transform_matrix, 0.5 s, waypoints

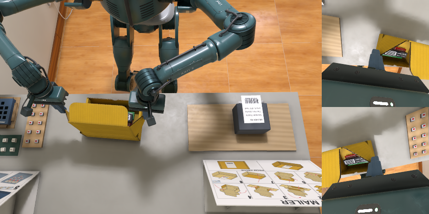R 515 -217 185, 18 9 -98, -2 -99 -10, 0. L 520 92 186, 19 -10 -98, -1 -99 10, 0. Base. Camera 749 196 985, -31 -7 -95, -8 100 -4
right matrix: 0.983 -0.023 0.183 0.515 -0.040 -0.995 0.093 -0.217 0.180 -0.099 -0.979 0.185; gripper: 0.000
left matrix: 0.982 -0.015 0.186 0.520 0.005 -0.995 -0.103 0.092 0.187 0.102 -0.977 0.186; gripper: 0.000
base: 0.000 0.000 0.000

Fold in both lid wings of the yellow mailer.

right matrix: 1.000 -0.020 -0.006 0.494 -0.019 -0.994 0.107 -0.173 -0.008 -0.107 -0.994 0.171
left matrix: 1.000 -0.019 -0.006 0.498 -0.020 -0.994 -0.109 0.048 -0.004 0.109 -0.994 0.172
